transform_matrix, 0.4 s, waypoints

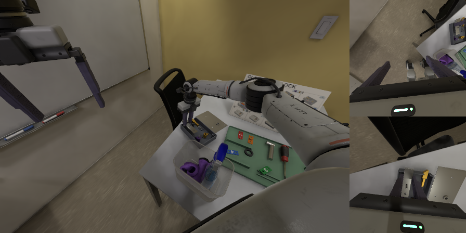R 596 -311 58, 0 0 -100, 19 -98 0, 29. L 465 121 407, 0 0 -100, 0 -100 0, 128. Base. Head -23 43. Camera 147 -32 596, 67 -29 -68, -39 -92 0
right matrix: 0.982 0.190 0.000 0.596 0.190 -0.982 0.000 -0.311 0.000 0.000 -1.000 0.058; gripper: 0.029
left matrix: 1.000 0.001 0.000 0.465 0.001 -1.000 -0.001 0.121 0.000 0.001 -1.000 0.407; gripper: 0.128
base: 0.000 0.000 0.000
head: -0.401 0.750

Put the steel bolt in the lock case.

right matrix: 0.982 0.190 0.001 0.597 0.190 -0.982 0.000 -0.311 0.001 0.000 -1.000 0.049; gripper: 0.020
